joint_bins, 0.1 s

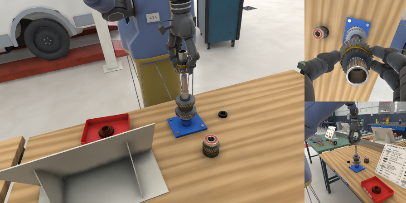R joints 130 27 -111 122 -70 28 -7, 610 -57 293, 1 0 -100, -98 -17 -1, 55, tips 0 -39 176, 15 39 178, -15 39 178. Torso joints 610. Base. Camera 1253 -279 631, -81 11 -58, 23 96 -13

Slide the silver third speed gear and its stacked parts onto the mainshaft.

125 128 127 129 129 125 129 68 128 128 128 128 128 128 128 128 128 128 128 128 128
